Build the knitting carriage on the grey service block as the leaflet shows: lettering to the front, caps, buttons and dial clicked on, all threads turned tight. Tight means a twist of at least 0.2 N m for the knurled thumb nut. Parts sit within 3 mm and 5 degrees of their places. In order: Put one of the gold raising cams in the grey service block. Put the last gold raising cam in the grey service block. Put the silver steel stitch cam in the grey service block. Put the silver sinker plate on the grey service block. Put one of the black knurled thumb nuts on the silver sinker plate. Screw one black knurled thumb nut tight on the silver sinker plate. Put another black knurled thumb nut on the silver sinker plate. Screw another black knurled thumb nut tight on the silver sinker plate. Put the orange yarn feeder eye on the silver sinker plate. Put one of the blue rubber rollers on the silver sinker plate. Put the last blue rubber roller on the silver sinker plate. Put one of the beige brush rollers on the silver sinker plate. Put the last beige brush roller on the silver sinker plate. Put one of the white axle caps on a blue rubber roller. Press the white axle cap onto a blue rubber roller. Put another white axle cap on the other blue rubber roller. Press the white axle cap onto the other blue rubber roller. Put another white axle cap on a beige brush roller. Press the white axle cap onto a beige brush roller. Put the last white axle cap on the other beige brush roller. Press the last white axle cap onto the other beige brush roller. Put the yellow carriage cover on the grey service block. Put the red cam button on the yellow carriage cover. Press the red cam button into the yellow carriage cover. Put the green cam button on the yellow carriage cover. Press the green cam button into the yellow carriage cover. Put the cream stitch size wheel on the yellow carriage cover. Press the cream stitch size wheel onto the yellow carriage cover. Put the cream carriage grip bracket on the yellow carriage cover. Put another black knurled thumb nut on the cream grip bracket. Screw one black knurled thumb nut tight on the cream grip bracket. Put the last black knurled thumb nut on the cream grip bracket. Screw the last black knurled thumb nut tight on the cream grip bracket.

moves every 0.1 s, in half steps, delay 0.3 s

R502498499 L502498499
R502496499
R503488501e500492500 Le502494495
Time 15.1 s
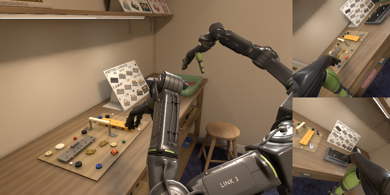C522 R561565506500600500428500569096t515488623i521606624m504606625r487607622l472604602e648549497 L500592398500600500572500431096t515512623i521394624m504394625r487393622l472396602e512589319

R504480500e500482500 L504500500e506488490
R503472498e501474502 Le507482484
R502468499e500468500 Le509478483
R502464499e500464500 L502498499e510474481
R502462499e500464500 Le510472481
R504464500e500466500 Le509472483
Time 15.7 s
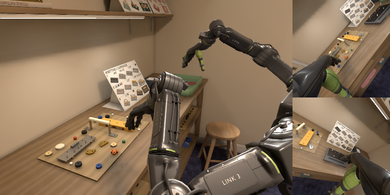C522 R561561506500600500428500569096t515488623i521606624m504606625r487607622l472604602e648545497 L500592398500600500572500431096t515512623i521394624m504394625r487393622l472396602e513586318

R504470500e500472500 L503498498e508478486
R503474501e500478500 Le506482490
R502482499e497484499
hold
hold
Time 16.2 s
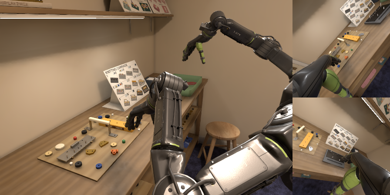C522 R561552506500600500428500569096t515488623i521606624m504606625r487607622l472604602e648536497 L500592398500600500572500431096t515512623i521394624m504394625r487393622l472396602e515579313

hold
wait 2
Lr500502500
Li501500500m501500500r500520501l501508504
Li502500500r501552487l503537506
L503496501m502500500r502563458l507561486
